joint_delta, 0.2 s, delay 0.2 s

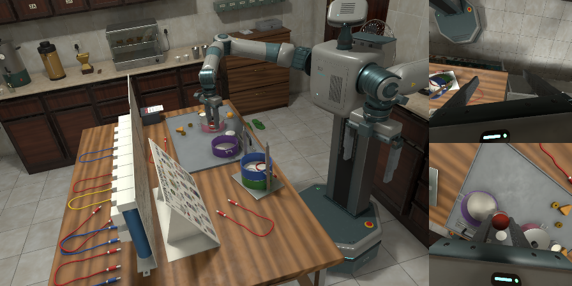R joints 108 49 -111 104 -81 81 42, 599 -305 133, 0 0 -100, 17 -99 1, 47. L joints -19 123 22 100 121 -85 21, 506 501 306, 0 0 -100, 0 100 0, 128. Torso joints 688. Base. Camera 1219 963 915, -37 -76 -53, -86 49 -11

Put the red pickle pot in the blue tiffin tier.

R512388526545529493679490 L500499500500500500500500 B500500500
